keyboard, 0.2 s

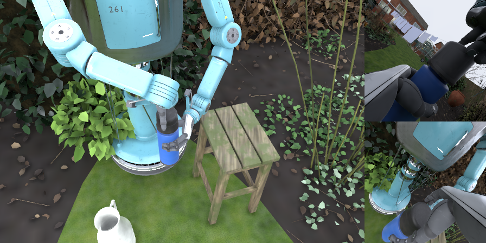R -53 642 585, 0 100 0, 11 0 99, 92, tips 15 -7 124, 21 100 125, 4 100 125. L -72 763 577, -92 6 -38, -38 0 93, 51, tips 15 -14 123, 21 -80 125, 4 -80 125. Camera 1491, 0 76 65, 100 0 0

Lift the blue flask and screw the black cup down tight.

R> f12 L> x15
